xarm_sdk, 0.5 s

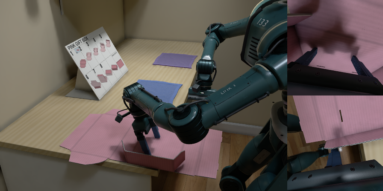R 291 -75 828, 1 26 -96, 100 -3 0, 0. L 439 144 817, -31 1 -95, -3 -100 0, 110. Base. Camera 221 987 1441, 25 -86 -44, -96 -27 -2
right.set_servo_cartesian([291.1, -74.5, 827.7, 179.8, -15.2, 88.2])
right.set_gripper_position(0)
left.set_servo_cartesian([439.2, 143.9, 817.3, -180.0, 18.0, -1.8])
left.set_gripper_position(849)
base.move(0.0, 0.0, 0.0)

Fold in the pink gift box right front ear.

right.set_servo_cartesian([290.1, -34.0, 828.0, 179.8, -15.0, 88.3])
left.set_servo_cartesian([438.9, 144.2, 812.5, -179.9, 18.0, -1.7])
left.set_gripper_position(850)
